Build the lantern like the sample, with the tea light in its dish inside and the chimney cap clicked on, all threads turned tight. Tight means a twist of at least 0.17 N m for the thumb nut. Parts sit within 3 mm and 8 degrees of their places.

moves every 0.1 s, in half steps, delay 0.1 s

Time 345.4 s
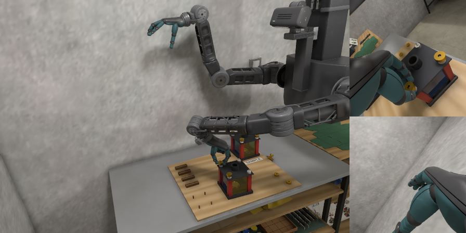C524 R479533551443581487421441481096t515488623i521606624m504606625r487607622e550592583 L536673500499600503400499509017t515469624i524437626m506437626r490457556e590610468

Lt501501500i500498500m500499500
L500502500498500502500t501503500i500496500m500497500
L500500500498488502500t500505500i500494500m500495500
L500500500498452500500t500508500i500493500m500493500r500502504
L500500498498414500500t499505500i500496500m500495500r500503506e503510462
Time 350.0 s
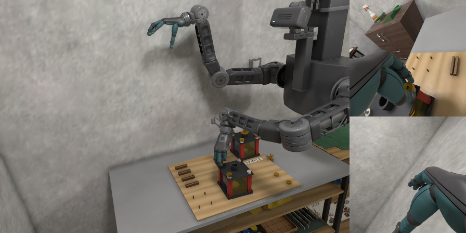C524 R479533551443581487421441481096t515488623i521606624m504606625r487607622e550592583 L536673500500600500552500585017t516469624i524439626m506437625r490460562e595614446

L502500498500606500500r500500497
L502500498500606500500t500484495m500509497r500499497
L502500496500606500500e548478422
L501500496500606500500
L501500496500604500500t499484495r500499498
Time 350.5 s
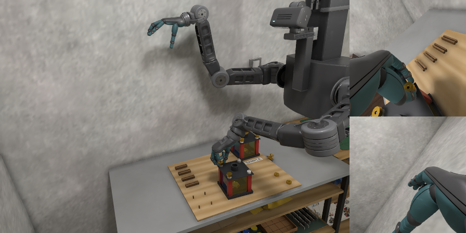C524 R479533551443581487421441481096t515488623i521606624m504606625r487607622e550592583 L536673500500600500600500506017t516469624i524439626m506437626r490459558e605607426

L501500496502592500500e527472465
L499502496502578500500
L499500496500572500500r500499499
L497500496500568500500
L497500496500564500500
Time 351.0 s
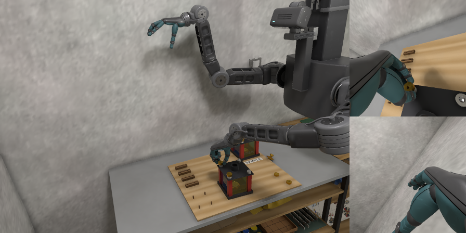C524 R479533551443581487421441481096t515488623i521606624m504606625r487607622e550592583 L536673500500600500576500435017t516469624i524439626m506437626r490458556e611601418

L497500496500564500500e497538508
L494500497500570500500e496568516
L494500497500578500500e488582533
L494500497500586500500t498484495
L494500497500596500500
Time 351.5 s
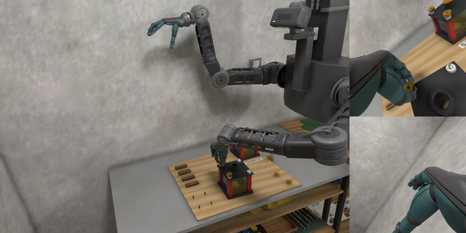C524 R479533551443581487421441481096t515488623i521606624m504606625r487607622e550592583 L536673500499600500522500402017t516470624i524439626m506437626r490457556e610612421

L494500497500602500500
L494500499498606500500
L496500499498608500500e439480609
L496500499498608500500
L496500499498606500500
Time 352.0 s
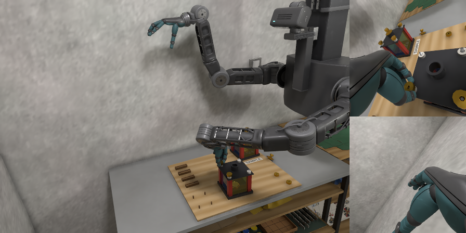C524 R479533551443581487421441481096t515488623i521606624m504606625r487607622e550592583 L536673500499600501435500424017t516469624i524438626m506437626r490457556e597615442

L498500500498606500500
L498498502496608499500t497485495e478476606
L498498502496608499500
L498498502498594500500t498490497i499506498m500506497
L498498502498554500500t500498500i500502500m500502500
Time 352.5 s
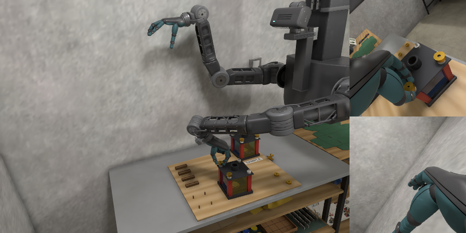C524 R479533551443581487421441481096t515488623i521606624m504606625r487607622e550592583 L536673500499600501400499509017t515469624i524438626m506437626r490457556e590610468

Lt501502500i500498500m500499500
L500500502498500500500t501504500i500496500m500497500
L500500500500484500500t500507500i500492499m500494499r500500501
L500500500500446498500i499492499m500493499r500501505
L500500498500412498500t500503500m500496499r500503506
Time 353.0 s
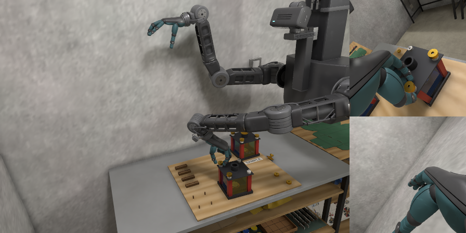C524 R479533551443581487421441481096t515488623i521606624m504606625r487607622e550592583 L536673500499600501401499516028t515475624i525432626m506432626r490457556e589609471

L500502498500398500500t500501500i499499500r500502507
L501500496502396500500m500501500r500501505e519518400
L500500498502394498500r500500504
L502500498502394498500
L502500500502394500500e549518385
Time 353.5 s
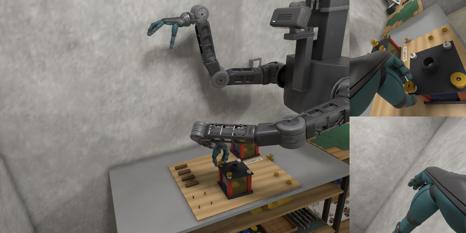C524 R479533551443581487421441481096t515488623i521606624m504606625r487607622e550592583 L535673499499600500428499431033t515477624i523429625m506429625r490460565e593614452

L502500500502394500500
L502500500502396500500
L502500500502398500500e555498414
L502500500502406500500
L502500500502412500500
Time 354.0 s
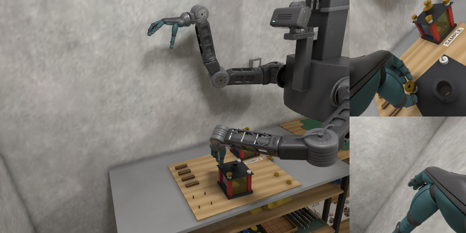C524 R479533551443581487421441481096t515488623i521606624m504606625r487607622e550592583 L536673499500600499513499401032t515477624i523429625m506430625r490460566e607617427

L502500502502418500500
L504500502502422500500
L502500500502424500500
L502498502502424500500
L500498502502424500500
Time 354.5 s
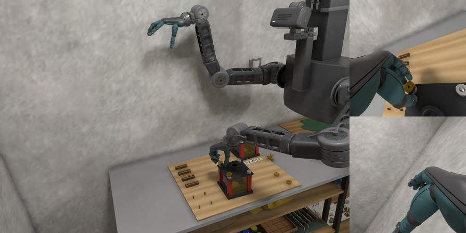C524 R479533551443581487421441481096t515488623i521606624m504606625r487607622e550592583 L536673499500600500575500434032t515477624i523429625m506430625r490460566e614612417

L500500502500420500500
L500500500500408500500
L500500502500398500500
L498500502500394500500
L498500504500394500500e454526575
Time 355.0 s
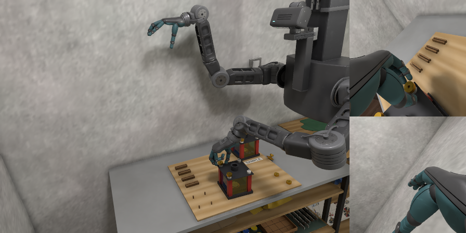C524 R479533551443581487421441481096t515488623i521606624m504606625r487607622e550592583 L536673500500600500600500509032t515477624i523429625m506430625r490460566e610617422

L500500502500394500500
L500500502500394500500
L500502502500394498500e462516592
L500500502498406498500e464486576
L500498500498446498500
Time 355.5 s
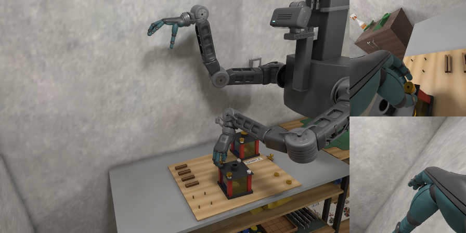C524 R479533551443581487421441481096t515488623i521606624m504606625r487607622e550592583 L536673500499600502551499586032t515477624i523429625m506430625r490460566e600624443

L500500498498482498500
hold
L500500500500500500500
L500500502e498492498
Le496486498
